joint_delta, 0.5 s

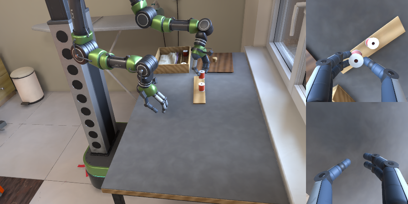R joints 20 -15 107 4 -110 -7, 377 -302 62, 40 0 -92, 88 -26 39, 30, tips 0 -24 145, 12 23 147, -12 23 147. L joints -14 21 68 39 -99 65, 559 18 88, 11 -9 -99, -63 -77 0, 25, tips 0 21 145, 12 -21 146, -12 -21 146. Torso joints 668. Base. Camera 595 -1218 729, -21 81 -55, 98 19 -11

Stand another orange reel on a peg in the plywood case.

R500500499500500500500t500500500i500500500m500501500 L670342756520425572485t500491497i500508498m500507498 B500500500
